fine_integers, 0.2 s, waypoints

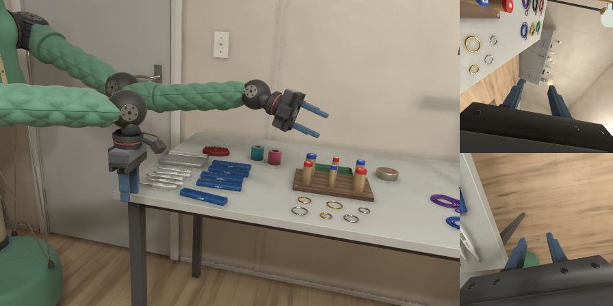R 915 -167 844, 0 0 -100, 26 -97 0, 40. L 1295 154 1011, 95 -15 -26, 27 1 96, 48. Camera 1443 -789 1215, -38 87 -31, 91 41 6
91520,-16704,84400,-31139,-4149,42,4043,129455,15397,101087,14488,13002,9417,4799

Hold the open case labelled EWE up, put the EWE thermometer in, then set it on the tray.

91529,-16713,84405,-31138,-4147,46,4043,128715,14374,98479,18239,11043,11448,4799
